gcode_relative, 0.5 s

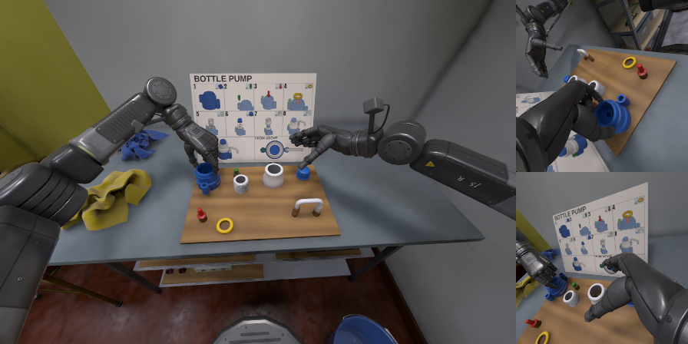R 533 -134 152, 0 82 -57, 100 0 0, 96, tips 15 -12 123, 21 106 124, 4 106 125, -13 107 122, -28 104 102. L 553 134 77, 0 0 -100, 45 90 0, 36, tips 15 -11 125, 16 -80 125, 6 -44 72, -10 -40 64, -21 -39 57. Base. Head -3 37. Camera 151 -5 463, 70 -4 -71, -5 -100 1

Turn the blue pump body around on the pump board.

T2 G91 G1 X-4.8 Y-1.6 Z7.4 A-0.1 B0.0 C31.5 S20.7
T2 M100 (thumb) 0.2 -3.6 -1.1
T2 M100 (index) 0.2 3.3 -1.6
T2 M100 (middle) 0.0 -0.1 -4.7
T2 M100 (ring) 0.2 0.3 -4.6
T2 M100 (little) -0.2 -0.1 -3.8
